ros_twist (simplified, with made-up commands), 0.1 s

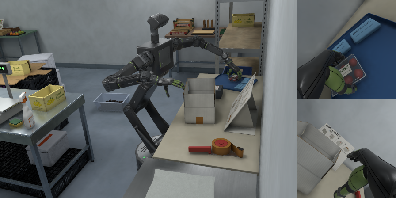R 402 -364 1065, 43 25 -87, 75 43 50, 96, tips 15 -12 123, 21 106 124, 4 106 125, -12 107 121, -28 104 102. L 474 553 826, -1 0 -100, -99 10 1, 69, tips 16 -4 124, 21 -88 125, 4 -88 125, -12 -87 122, -27 -89 109. Base. Camera 1301 -1863 1845, -54 72 -42, 82 56 -9

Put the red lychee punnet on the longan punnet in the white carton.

right_twist: {linear: {x: 0.000, y: 0.000, z: 0.000}, angular: {x: 0.00, y: 0.00, z: 0.00}}
right_gripper: {position: 0.096}
right_thumb: {thumb_x: 0.000, thumb_y: 0.000, thumb_z: 0.000}
right_index: {index_x: 0.000, index_y: 0.000, index_z: 0.000}
right_middle: {middle_x: 0.000, middle_y: 0.000, middle_z: 0.000}
right_ring: {ring_x: 0.000, ring_y: 0.000, ring_z: 0.000}
right_little: {little_x: 0.000, little_y: 0.000, little_z: 0.000}
left_twist: {linear: {x: 0.005, y: -0.009, z: 0.163}, angular: {x: 0.00, y: 0.00, z: 0.00}}
left_gripper: {position: 0.054}
left_thumb: {thumb_x: -0.005, thumb_y: -0.011, thumb_z: -0.008}
left_index: {index_x: -0.001, index_y: 0.009, index_z: 0.000}
left_middle: {middle_x: 0.000, middle_y: 0.000, middle_z: 0.000}
left_ring: {ring_x: 0.000, ring_y: 0.000, ring_z: 0.000}
left_little: {little_x: 0.000, little_y: 0.000, little_z: 0.000}
cmd_vel: {linear: {x: 0.000, y: 0.000}, angular: {z: 0.00}}
